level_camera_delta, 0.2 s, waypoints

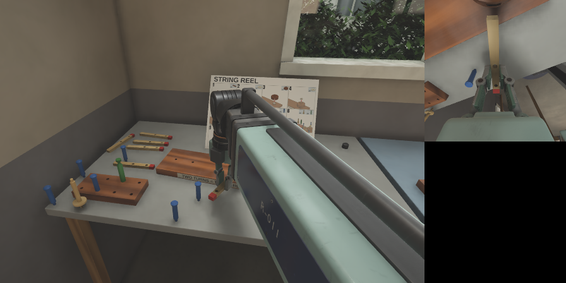R 34 418 509, 0 100 0, 81 0 -59, 15. Base. Camera 494, 0 49 87, 100 0 0

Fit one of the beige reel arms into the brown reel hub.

R502502500500500500493 B500500500
